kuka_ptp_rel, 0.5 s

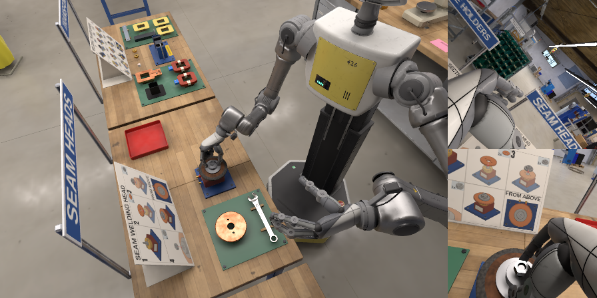R joints 6 11 -18 119 -8 -83 64, 573 -219 119, 21 31 -93, 82 -57 0, 23, tips 14 23 134, 17 76 135, 7 48 68, -11 46 60. L joints 28 62 -11 123 71 -31 99, 648 225 534, 16 -99 -4, -98 -17 6, 104, tips 9 10 133, 25 -112 135, 7 -113 135, -11 -113 131. Torso joints 857. Base. Camera 927 370 1121, -35 -49 -80, -75 65 -7

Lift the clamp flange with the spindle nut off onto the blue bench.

R: PTP_REL {A1 0.48, A2 0.44, A3 -0.15, A4 1.21, A5 0.15, A6 -1.30, A7 0.19}
R: GRIP(7.3)
R: SET_thumb({thumb_x 0.0, thumb_y 9.1, thumb_z -2.3})
R: SET_index({index_x 1.1, index_y -9.9, index_z -2.5})
L: PTP_REL {A1 -0.03, A2 0.02, A3 0.05, A4 0.07, A5 -0.04, A6 -0.01, A7 0.06}
